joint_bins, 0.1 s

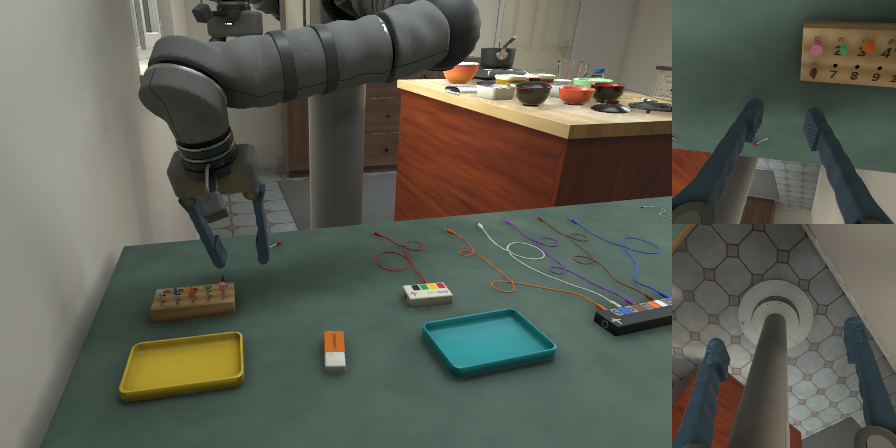R joints 109 -11 -96 102 -100 91 -148, 290 178 210, 0 0 -100, 78 -62 0, 124. L joints 27 77 -35 83 133 -115 -73, 382 554 50, -21 -27 -94, 92 -37 -10, 45. Camera 486 1137 336, -36 -85 -39, -92 39 1

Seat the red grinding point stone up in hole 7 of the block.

128 128 128 128 128 128 128 255 119 142 123 155 108 157 166 93
